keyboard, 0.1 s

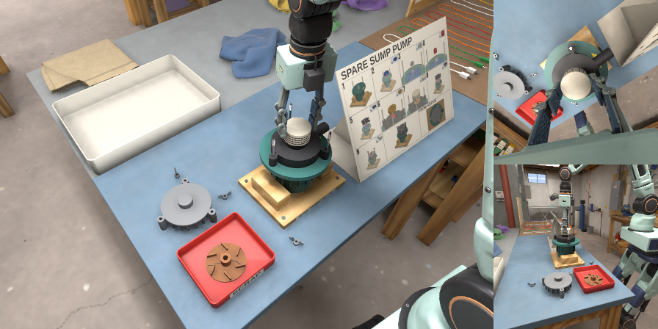R 98 511 545, 0 100 1, 96 0 28, 58. Base. Camera 724, -2 76 65, 100 3 0

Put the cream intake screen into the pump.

> f2 x9
